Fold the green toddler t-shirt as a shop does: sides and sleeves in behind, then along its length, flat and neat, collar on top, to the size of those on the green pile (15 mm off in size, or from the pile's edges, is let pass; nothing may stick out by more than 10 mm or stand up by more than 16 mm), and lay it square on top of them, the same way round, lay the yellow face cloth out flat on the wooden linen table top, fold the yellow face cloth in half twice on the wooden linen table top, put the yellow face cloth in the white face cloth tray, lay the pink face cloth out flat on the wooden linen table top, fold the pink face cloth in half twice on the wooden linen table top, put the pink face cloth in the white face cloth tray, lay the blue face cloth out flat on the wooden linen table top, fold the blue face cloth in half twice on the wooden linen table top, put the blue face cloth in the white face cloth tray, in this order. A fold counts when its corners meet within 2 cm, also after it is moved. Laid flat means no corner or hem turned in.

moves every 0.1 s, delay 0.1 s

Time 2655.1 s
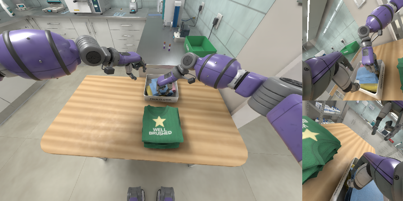C551 R512608351500600503400500504010t515529624i515564625m507544574r490540566e578549292 L480574352524595520427531439027t515483624i515424626m506457574r490459566e392525283 E500552

R500506501
R500506500
R501504501
R501502502
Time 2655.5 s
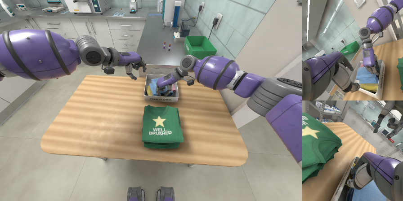C551 R512610351500600503400500504010t515529624i515564625m507544574r490540566e577550292 L480574352524595520427531439027t515483624i515424626m506457574r490459566e392525283 E500552

R500501503500499500500
R499500503
R500500503
R500500503
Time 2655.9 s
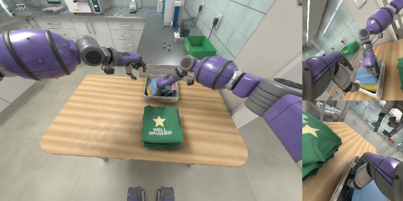C551 R512611352500600503400500503010t515529624i515564625m507544574r490540566e576550293 L480574352524595520427531439027t515483624i515424626m506457574r490459566e392525283 E500552

R500500503500499500500
R499500503
R500500503
R500500503
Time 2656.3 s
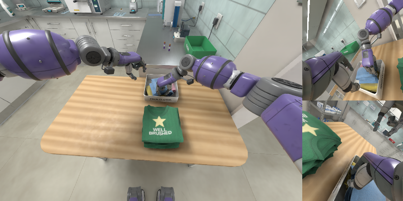C551 R512611353500600503400500502010t515529624i515564625m507544574r490540566e575550293 L480574352524595520427531439027t515483624i515424626m506457574r490459566e392525283 E500552

R500500503500499500500
R500500503
R499500503
R500500504
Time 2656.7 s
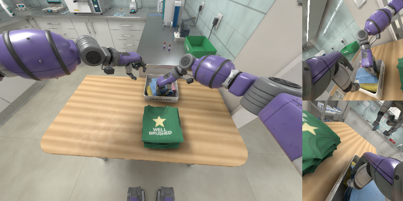C551 R512611354500600503400500501010t515529624i515564625m507544574r490540566e573550294 L480574352524595520427531439027t515483624i515424626m506457574r490459566e392525283 E500552

R500500504
R500500503500499500500
hold
hold
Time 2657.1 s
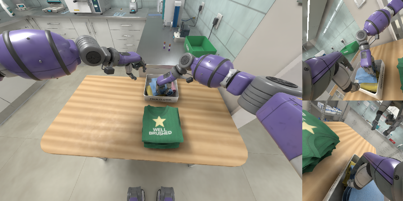C551 R512611356500600503400500500010t515529624i515564625m507544574r490540566e572550295 L480574352524595520427531439027t515483624i515424626m506457574r490459566e392525283 E500552

R500499499501500500500
R500497497
R500496496
R501495496
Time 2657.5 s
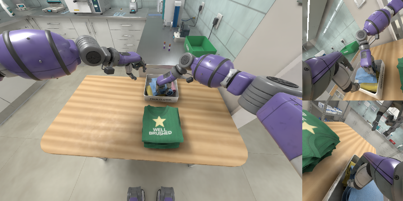C551 R512610355500600504400500500010t515529624i515564625m507544574r490540566e573550294 L480574352524595520427531439027t515483624i515424626m506457574r490459566e392525283 E500552

R502489496500501501500
R504482496500503502500t500499500i500501500
R506477496500504503500
R506477496500503503500
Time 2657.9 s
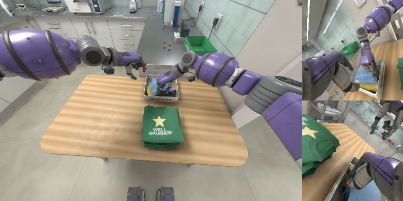C551 R513606353499600504400499502010t515529624i515564625m507544574r490540566e576549293 L480574352524595520427531439027t515483624i515424626m506457574r490459566e392525283 E500552

R506476496500503503500e514489496
R507478497500503503500e514488495
R514479503500505504500
R521479509499506505500t500499500
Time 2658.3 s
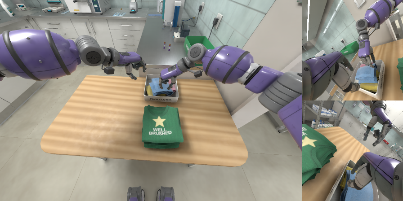C551 R515596352495600505400494507011t515528624i515565625m507544574r490540566e584544290 L480574352524595520427531439027t515483624i515424626m506457574r490459566e392525283 E500552

R526479512499506505500
R526479512499506506500i499501500
R526478513500507506500i500501500
R526479513500507505500
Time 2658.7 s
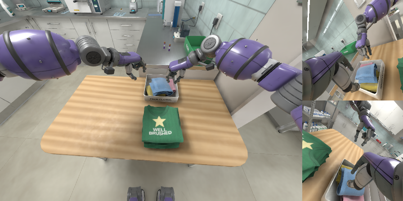C551 R524588356488599504402488515012t515528624i515565625m507544574r490540566e587542288 L480574352524595520427531439027t515483624i515424626m506457574r490459566e392526283 E500552

R526479513500506505500i500501500
R525480511500506505500
R516487507500504504500
R506495503
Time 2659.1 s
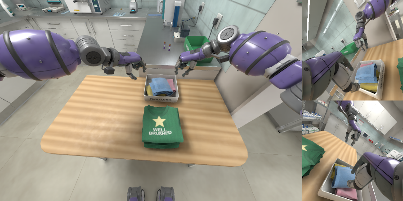C551 R535578361480598506405479525012t515528624i515566625m507544574r490540566e591540286 L480574352524595520427531439027t515483624i515424626m506457574r490459566e392525283 E500552

hold
hold
R491510496500497500500t500501500i500499500
R482520492500494501500t500502500i500498500
